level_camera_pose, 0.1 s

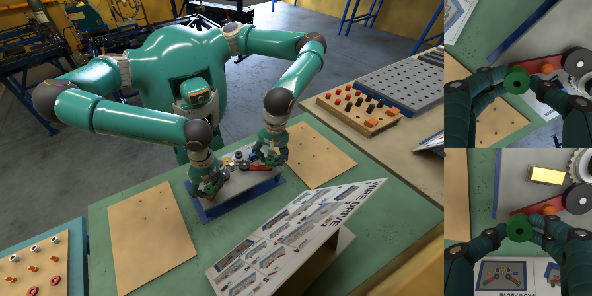R -81 541 321, -1 100 0, 77 1 63, 21, tips 0 -19 144, 12 20 146, -12 18 146. L 119 540 427, 0 100 1, -95 0 30, 21, tips 0 20 144, 12 -19 146, -12 -19 146. Base. Camera 650, -5 74 67, 100 7 0
R480635330499600500577501563021t500500500i500500500m500500500 L530635357500600501405500530021t500500500i500500500m500500500 B500500500

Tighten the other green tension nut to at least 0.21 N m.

R480635331499600501599501517006t500526487i500478491m500479491 L530635357501600501429500570006t500475488i500520492m500521492
